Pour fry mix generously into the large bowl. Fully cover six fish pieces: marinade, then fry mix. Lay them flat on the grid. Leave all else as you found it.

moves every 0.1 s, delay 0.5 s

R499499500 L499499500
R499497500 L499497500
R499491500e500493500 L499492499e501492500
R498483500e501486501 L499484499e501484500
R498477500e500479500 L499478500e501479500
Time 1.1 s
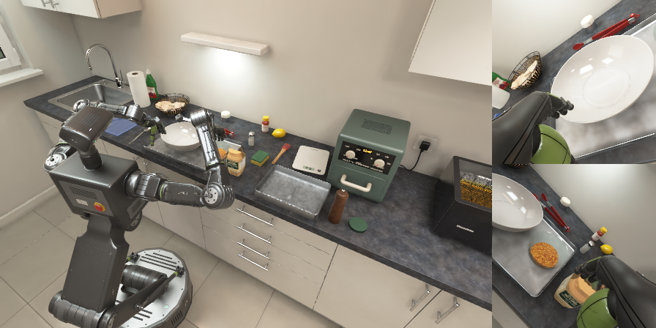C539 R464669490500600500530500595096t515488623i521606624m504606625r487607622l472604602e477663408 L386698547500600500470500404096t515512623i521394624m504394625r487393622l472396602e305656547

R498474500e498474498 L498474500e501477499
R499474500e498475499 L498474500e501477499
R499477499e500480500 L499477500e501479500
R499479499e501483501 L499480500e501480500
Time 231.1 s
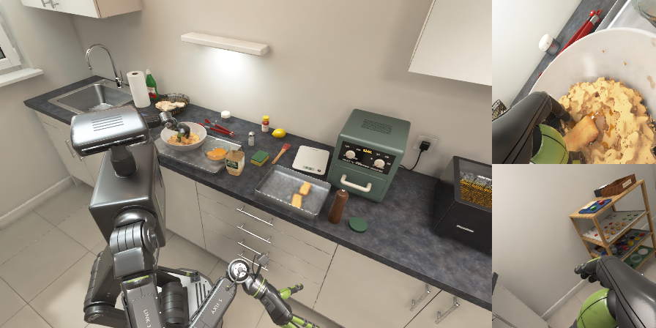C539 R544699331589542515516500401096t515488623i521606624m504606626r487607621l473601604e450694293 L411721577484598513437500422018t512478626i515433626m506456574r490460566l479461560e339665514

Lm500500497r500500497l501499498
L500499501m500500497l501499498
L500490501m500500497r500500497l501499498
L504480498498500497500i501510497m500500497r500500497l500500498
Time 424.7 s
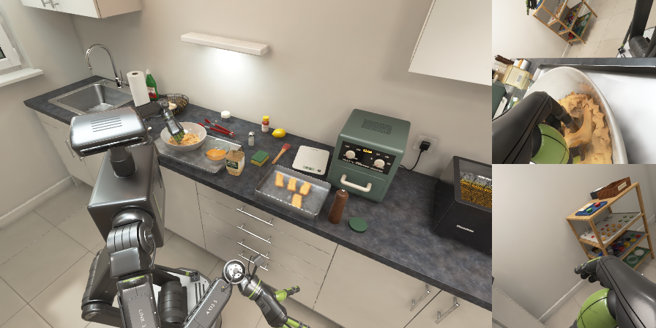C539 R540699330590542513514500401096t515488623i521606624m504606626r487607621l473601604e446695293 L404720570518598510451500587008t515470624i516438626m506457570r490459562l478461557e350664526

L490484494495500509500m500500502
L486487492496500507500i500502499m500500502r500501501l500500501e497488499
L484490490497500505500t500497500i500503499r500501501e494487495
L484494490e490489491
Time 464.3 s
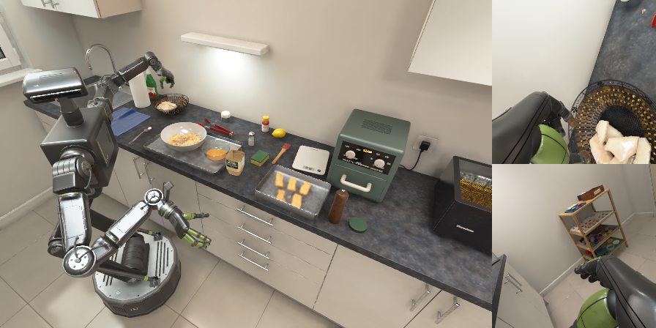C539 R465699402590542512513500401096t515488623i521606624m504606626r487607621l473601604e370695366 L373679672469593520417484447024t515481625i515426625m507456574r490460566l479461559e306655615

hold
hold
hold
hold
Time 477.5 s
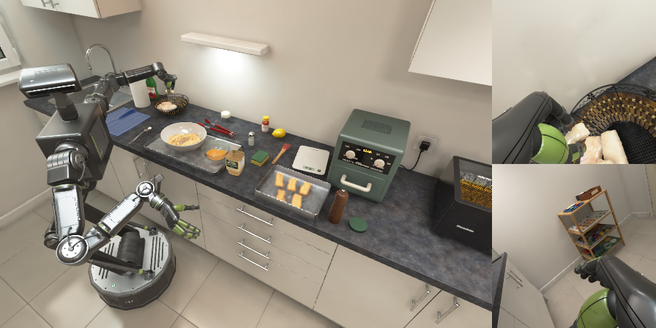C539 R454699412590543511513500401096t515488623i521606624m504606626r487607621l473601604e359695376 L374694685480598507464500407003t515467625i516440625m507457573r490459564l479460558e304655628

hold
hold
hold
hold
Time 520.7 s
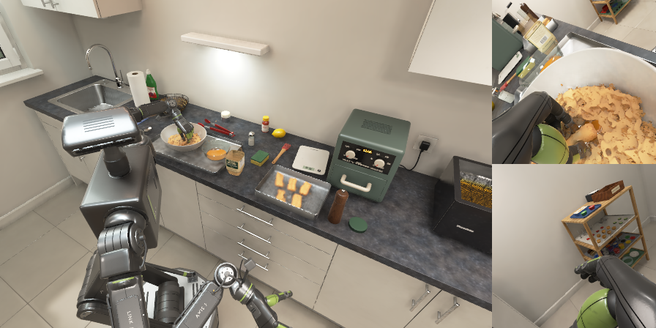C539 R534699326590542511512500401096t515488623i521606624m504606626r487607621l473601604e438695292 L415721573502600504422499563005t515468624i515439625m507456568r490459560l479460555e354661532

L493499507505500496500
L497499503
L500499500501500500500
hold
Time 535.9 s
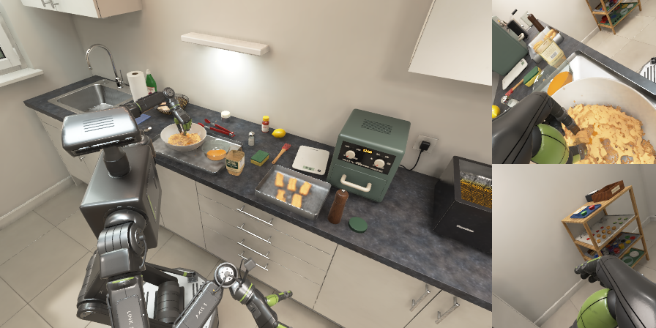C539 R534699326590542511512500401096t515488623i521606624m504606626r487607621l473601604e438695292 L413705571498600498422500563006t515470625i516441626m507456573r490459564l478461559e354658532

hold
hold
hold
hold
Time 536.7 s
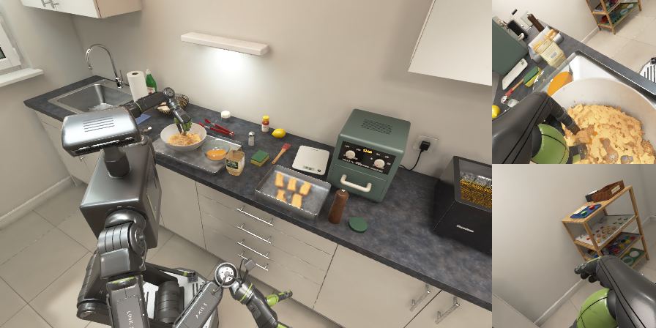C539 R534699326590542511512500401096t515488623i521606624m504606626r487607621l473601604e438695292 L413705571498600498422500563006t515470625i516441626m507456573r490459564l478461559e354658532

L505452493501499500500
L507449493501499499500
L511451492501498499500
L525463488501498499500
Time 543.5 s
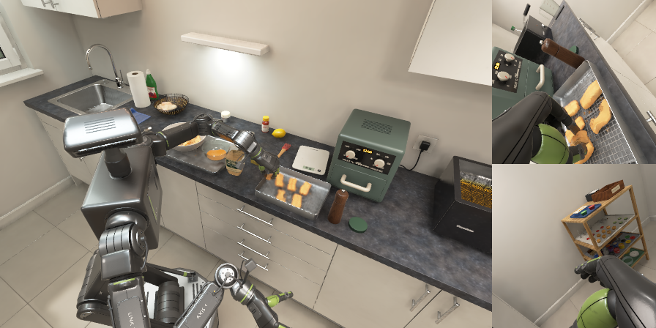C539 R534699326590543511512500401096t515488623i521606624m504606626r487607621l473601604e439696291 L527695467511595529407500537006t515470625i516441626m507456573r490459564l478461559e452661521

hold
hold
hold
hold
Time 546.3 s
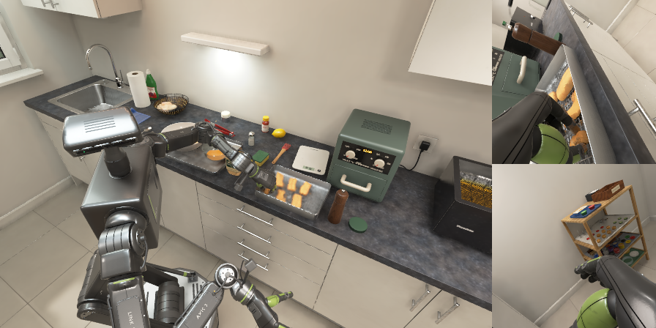C539 R534699326590543511512500401096t515488623i521606624m504606626r487607621l473601604e438695291 L526718467514592537407500536006t515470625i516441626m507456573r490459564l478461559e451671521

hold
hold
hold
L499499500
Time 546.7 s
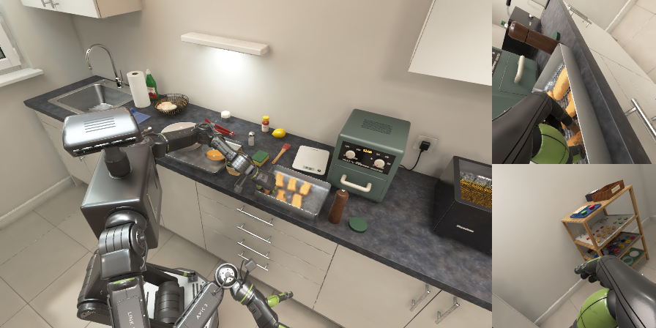C539 R534699326590543511512500401096t515488623i521606624m504606626r487607621l473601604e438695291 L526720467514592536407500536006t515470625i516441626m507456573r490459564l478461559e451672520

hold
hold
L499501501t500500499i500498500r500500501
L499502501t500504500i500492500m500500501
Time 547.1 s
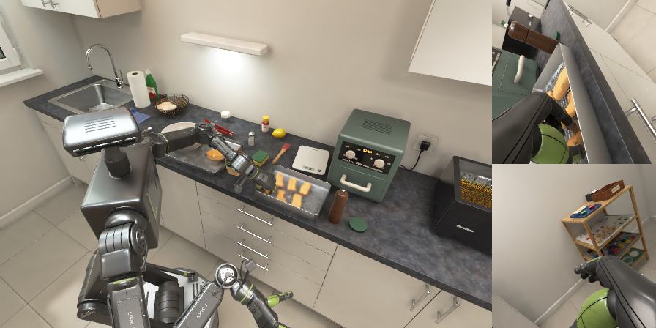C539 R534699326590543511512500401096t515488623i521606624m504606626r487607621l473601604e438695291 L526720467514592536407500536006t515470625i516441626m507456573r490459564l478461559e451672520

Lt500507500i499488500r500500502l501500501
Lt500507500i499490499
Lt500504500
hold
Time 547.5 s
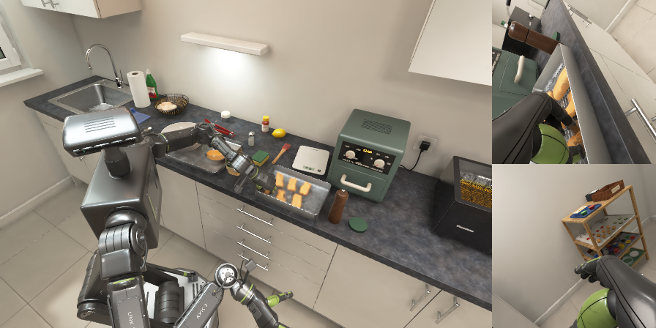C539 R534699326590543511512500401096t515488623i521606624m504606626r487607621l473601604e438695291 L526720467514592537407500536006t515470625i516441626m507456573r490459564l478461559e451672520

Li500499500
L499497500
L499491500
L499485500
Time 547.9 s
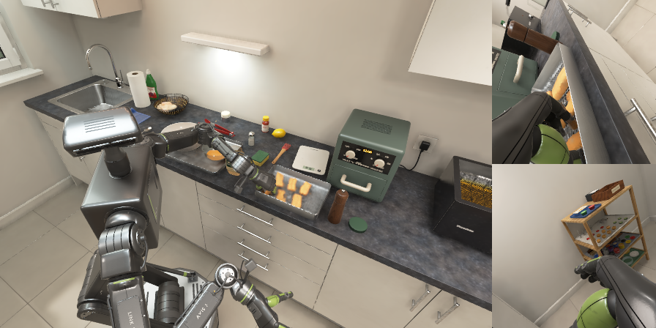C539 R534699326590543511512500401096t515488623i521606624m504606626r487607621l473601604e438695291 L526721467514592537407500536019t515477625i515430625m507456574r490460566l479461560e451673520

L499481501
L499478502
L500470504497501501500
L500462507495502502500
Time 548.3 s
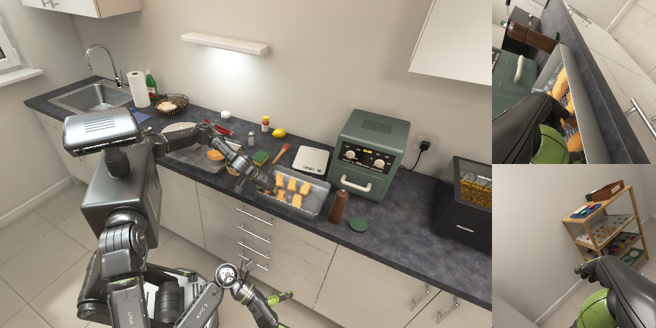C539 R534699326590543511512500401096t515488623i521606624m504606626r487607621l473601604e438695291 L526720467514592536407500536020t515478625i515429625m507456574r490459566l479461560e451673520

L501457509494502503500e498478505
L501456509493502503500e497479505
L502455508493503503500e497480505
L502456509493503503500
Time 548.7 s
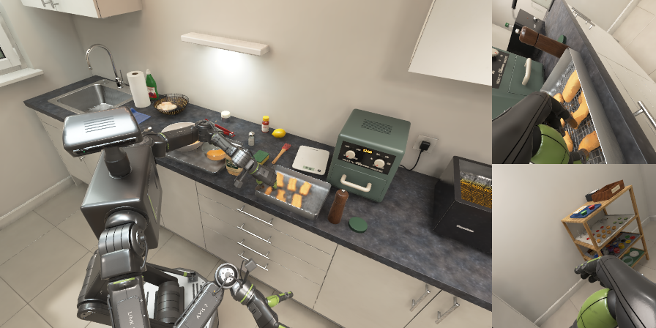C539 R534699326590543511512500401096t515488623i521606624m504606626r487607621l473601604e438695291 L526711467514592536407500536020t515478625i515429625m507456574r490459566l479461560e452669521

L501455508493502503500
L501455508493502502500
L501463507494502502500
L501471506495502502500
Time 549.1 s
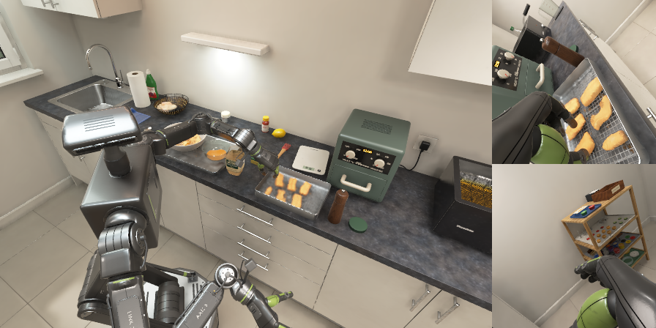C539 R534699326590542511512500401096t515488623i521606624m504606626r487607621l473601604e438695291 L527693470511596526408499539020t515478625i515429625m507456574r490459566l479461560e450661523

L500484504
hold
hold
hold
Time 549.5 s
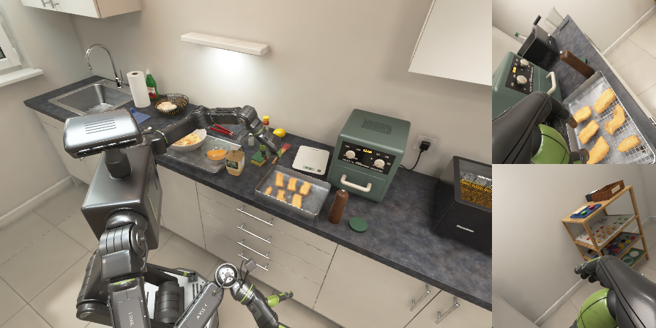C539 R534699326590543511512500401096t515488623i521606624m504606626r487607621l473601604e439696291 L528674473507598516409500542020t515478625i515429625m507456574r490459566l479461560e450653524

hold
hold
L499500500
hold
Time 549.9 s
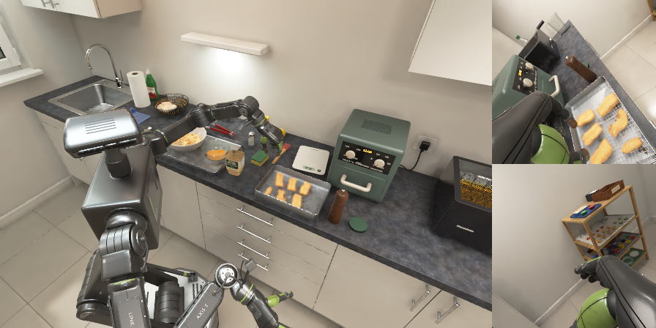C539 R534699326590543511512500401096t515488623i521606624m504606626r487607621l473601604e439696291 L529669474506599513410500544020t515478625i515429625m507456574r490459566l479461560e451651523

hold
hold
hold
hold
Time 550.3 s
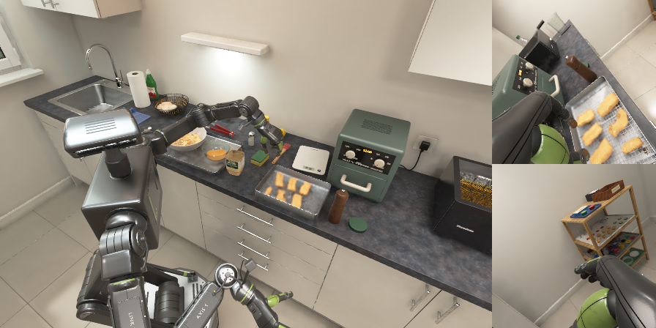C539 R534699326590543511512500401096t515488623i521606624m504606626r487607621l473601604e439696291 L529669474506599513410500544020t515478625i515429625m507456574r490459566l479461560e451651523

hold
hold
hold
hold
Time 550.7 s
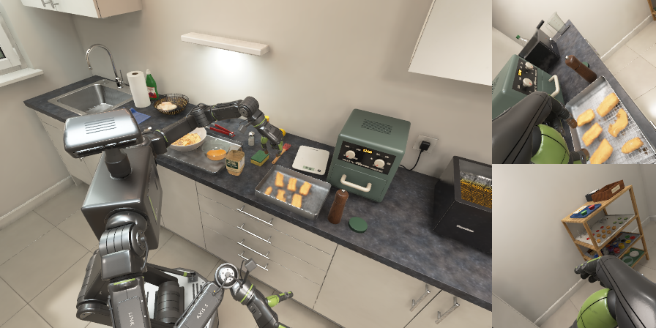C539 R534699326590543511512500401096t515488623i521606624m504606626r487607621l473601604e439696291 L529669474506599513410500544020t515478625i515429625m507456574r490459566l479461560e451651523

hold
hold
hold
hold
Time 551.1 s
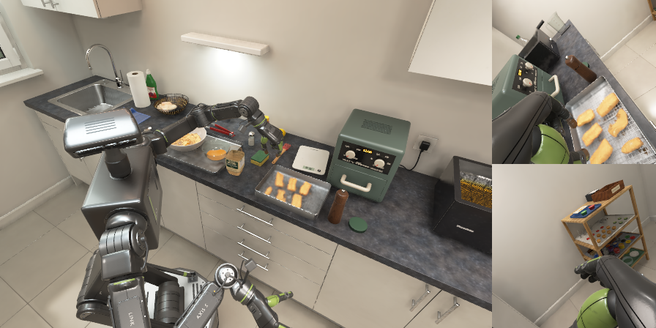C539 R534699326590543511512500401096t515488623i521606624m504606626r487607621l473601604e439696291 L529669474506599513410500544020t515478625i515429625m507456574r490459566l479461560e451651523

hold
hold
hold
hold
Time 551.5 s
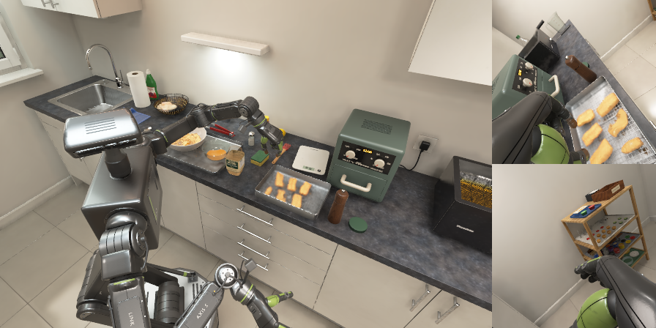C539 R534699326590543511512500401096t515488623i521606624m504606626r487607621l473601604e439696291 L529669474506599513410500544020t515478625i515429625m507456574r490459566l479461560e451651523

hold
hold
hold
hold
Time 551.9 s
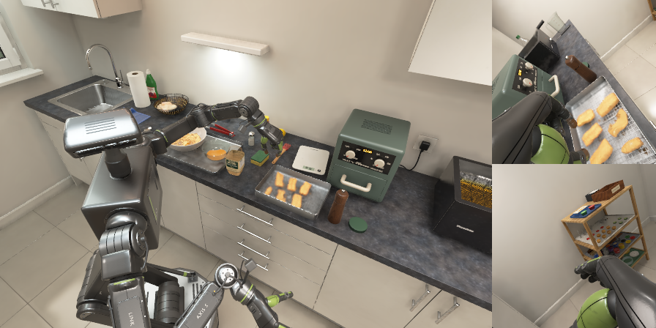C539 R534699326590543511512500401096t515488623i521606624m504606626r487607621l473601604e439696291 L529669474506599513410500544020t515478625i515429625m507456574r490459566l479461560e451651523

hold
hold
hold
hold
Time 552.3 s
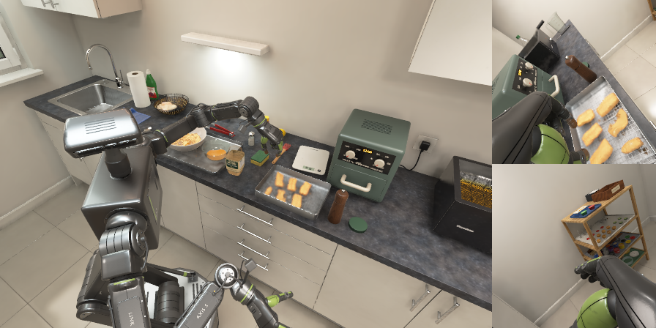C539 R534699326590543511512500401096t515488623i521606624m504606626r487607621l473601604e439696291 L529669474506599513410500544020t515478625i515429625m507456574r490459566l479461560e451651523

hold
hold
hold
hold
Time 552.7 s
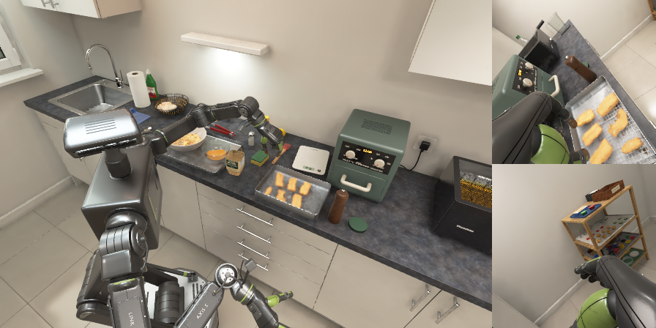C539 R534699326590543511512500401096t515488623i521606624m504606626r487607621l473601604e439696291 L529669474506599513410500544020t515478625i515429625m507456574r490459566l479461560e451651523

hold
hold
hold
hold
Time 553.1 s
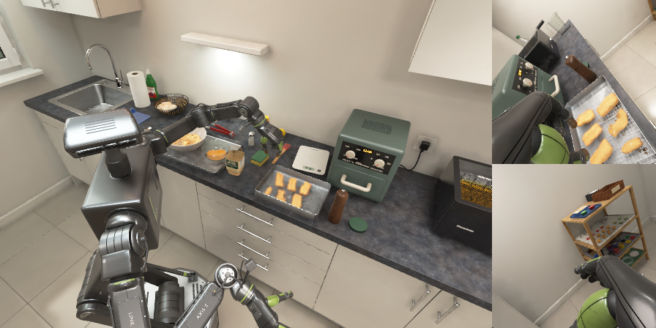C539 R534699326590543511512500401096t515488623i521606624m504606626r487607621l473601604e439696291 L529669474506599513410500544020t515478625i515429625m507456574r490459566l479461560e451651523

hold
hold
hold
hold
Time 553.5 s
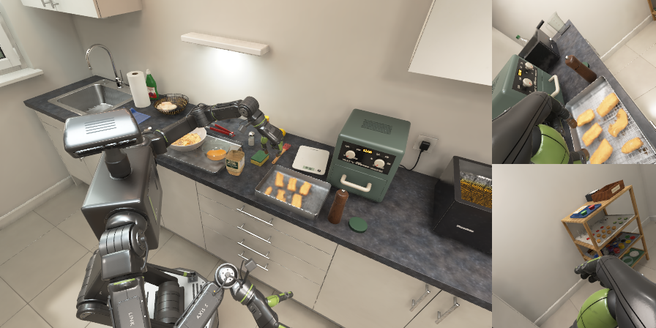C539 R534699326590543511512500401096t515488623i521606624m504606626r487607621l473601604e439696291 L529669474506599513410500544020t515478625i515429625m507456574r490459566l479461560e451651523

hold
hold
hold
hold
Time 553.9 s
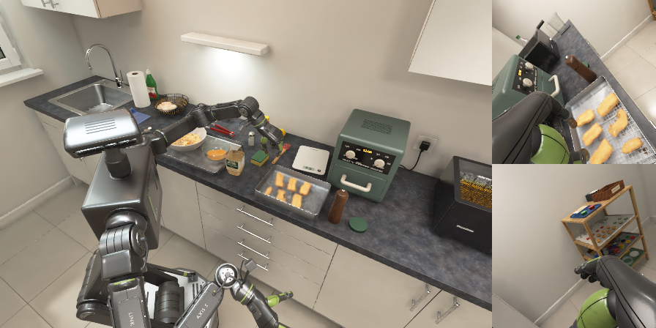C539 R534699326590543511512500401096t515488623i521606624m504606626r487607621l473601604e439696291 L529669474506599513410500544020t515478625i515429625m507456574r490459566l479461560e451651523

hold
hold
hold
hold
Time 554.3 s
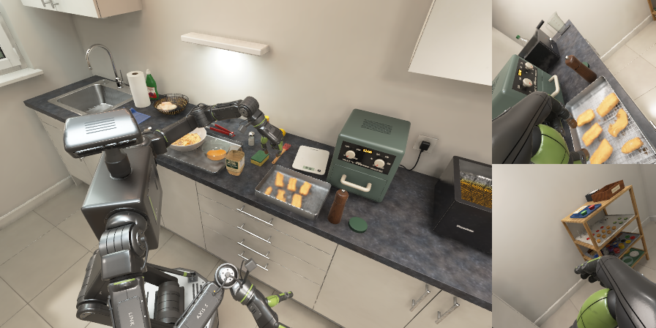C539 R534699326590543511512500401096t515488623i521606624m504606626r487607621l473601604e439696291 L529669474506599513410500544020t515478625i515429625m507456574r490459566l479461560e451651523

hold
hold
hold
hold
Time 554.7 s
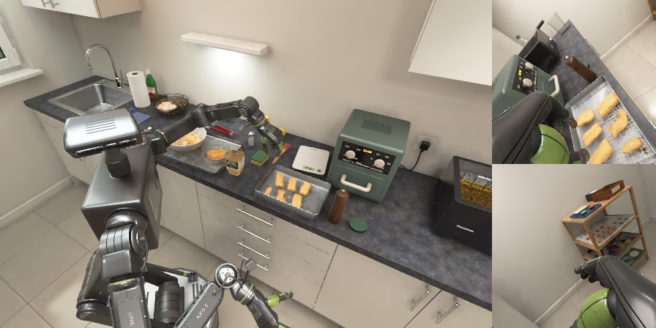C539 R534699326590543511512500401096t515488623i521606624m504606626r487607621l473601604e439696291 L529669474506599513410500544020t515478625i515429625m507456574r490459566l479461560e451651523

hold
hold
hold
hold
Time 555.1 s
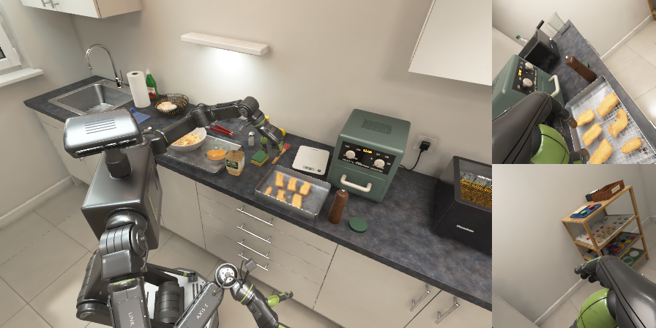C539 R534699326590543511512500401096t515488623i521606624m504606626r487607621l473601604e439696291 L529669474506599513410500544020t515478625i515429625m507456574r490459566l479461560e451651523

hold
hold
hold
hold
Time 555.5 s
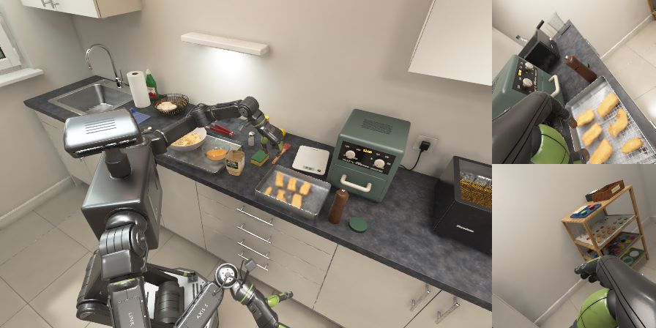C539 R534699326590543511512500401096t515488623i521606624m504606626r487607621l473601604e439696291 L529669474506599513410500544020t515478625i515429625m507456574r490459566l479461560e451651523

hold
hold
hold
hold
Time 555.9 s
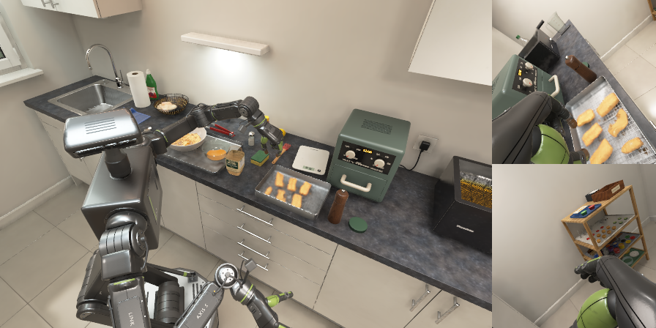C539 R534699326590543511512500401096t515488623i521606624m504606626r487607621l473601604e439696291 L529669474506599513410500544020t515478625i515429625m507456574r490459566l479461560e451651523

hold
hold
hold
hold
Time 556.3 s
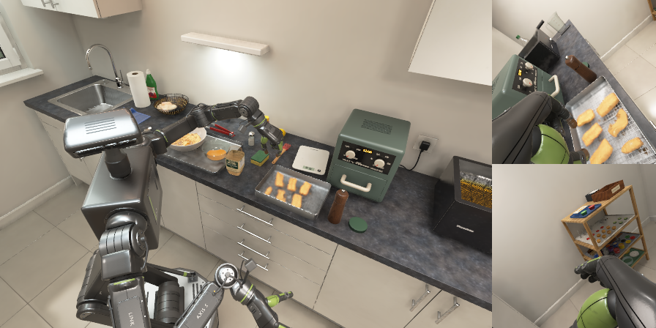C539 R534699326590543511512500401096t515488623i521606624m504606626r487607621l473601604e439696291 L529669474506599513410500544020t515478625i515429625m507456574r490459566l479461560e451651523

done
